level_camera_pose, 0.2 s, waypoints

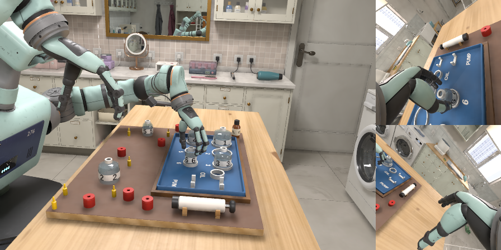R -152 149 487, 0 100 0, 98 0 -18, 81, tips 13 -10 103, 18 89 104, 3 90 105. L 22 348 797, 0 100 0, -71 0 70, 41, tips 12 -11 104, 18 -65 106, 3 -65 105. Base. Camera 425, 1 33 94, 100 -4 0
R462537372500600500598500482081t500500500i500500500m500500500 L506587449500600500429500570041t500500500i500500500m500500500 B500500500

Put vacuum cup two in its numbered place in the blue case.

L501582447500600500429500570065t500511500i500488500m500488500
